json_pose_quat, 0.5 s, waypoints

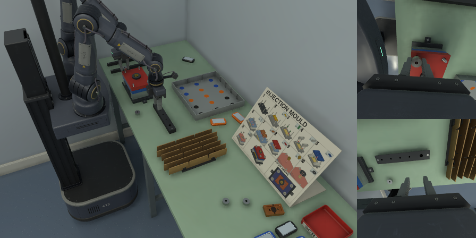R 354 -346 156, 0 0 -100, 0 -100 0, 36. L 310 72 128, 0 0 -100, 100 1 0, 27. Base. Camera 3 -1388 1058, 30 68 -67, 92 -40 0
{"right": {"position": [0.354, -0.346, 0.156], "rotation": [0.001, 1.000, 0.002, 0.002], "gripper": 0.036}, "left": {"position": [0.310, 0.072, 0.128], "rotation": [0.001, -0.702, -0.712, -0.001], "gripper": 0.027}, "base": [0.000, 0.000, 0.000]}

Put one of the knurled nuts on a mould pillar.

{"right": {"rotation": [-0.002, 1.000, 0.009, 0.003]}, "left": {"position": [0.311, 0.072, 0.120], "rotation": [-0.004, -0.703, -0.711, 0.001], "gripper": 0.000}}
